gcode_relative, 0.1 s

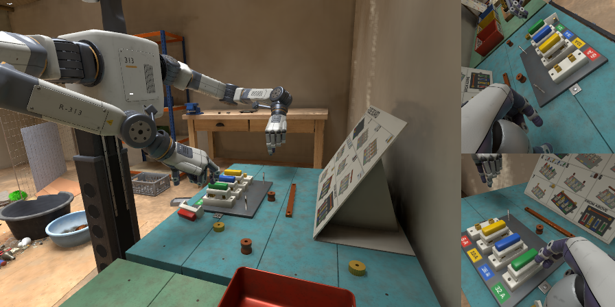R 395 -147 909, -24 43 -87, 86 51 2, 78, tips 15 0 124, 23 93 125, 6 93 126, -10 40 66, -21 39 59. L 509 243 898, 0 0 -100, -3 100 0, 13, tips 15 -27 125, 15 -67 125, 6 -43 74, -10 -40 66, -21 -39 60. Base. Camera 734 -684 1138, -38 89 -25, 92 38 -5

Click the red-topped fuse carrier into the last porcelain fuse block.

T1 G91 G1 X-2.3 Y-3.9 Z-3.1 A1.8 B0.8 C-3.3 S77.8
T2 G91 G1 X0.0 Y0.0 Z0.0 A0.0 B0.0 C0.0 S12.6
